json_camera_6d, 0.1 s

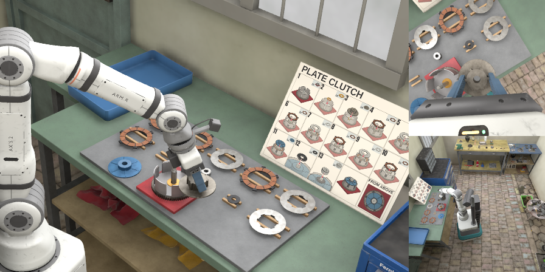R -18 108 1622, 26 71 65, 33 57 -75, 54. Base. Camera 1176, 5 -81 -59
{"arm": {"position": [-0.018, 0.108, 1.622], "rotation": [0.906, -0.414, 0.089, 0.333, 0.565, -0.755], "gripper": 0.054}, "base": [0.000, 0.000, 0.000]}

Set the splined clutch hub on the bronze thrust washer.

{"arm": {"position": [-0.039, 0.078, 1.647], "rotation": [0.838, -0.505, 0.205, 0.488, 0.529, -0.694], "gripper": 0.044}, "base": [0.000, 0.000, 0.000]}
